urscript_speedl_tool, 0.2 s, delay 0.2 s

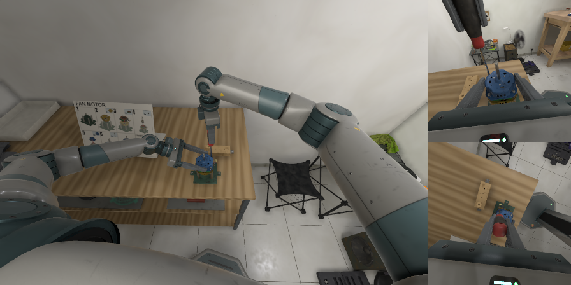R -13 533 462, 0 100 0, 17 0 -99, 31. L -45 670 432, 88 47 -2, -2 0 -100, 83. Base. Head 16 51. Camera 1643, 0 78 63, 100 0 0

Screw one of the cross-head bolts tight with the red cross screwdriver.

speedl(in_tool([-0.004, -0.005, -0.006, 0.02, -0.04, -1.86]), a=5) # right
rq_move(255) # right
speedl(in_tool([0.000, 0.000, 0.000, 0.00, 0.00, 0.00]), a=5) # left
rq_move(111) # left
set_base([0.000, 0.000, 0.00])
set_head([0.00, 0.00])
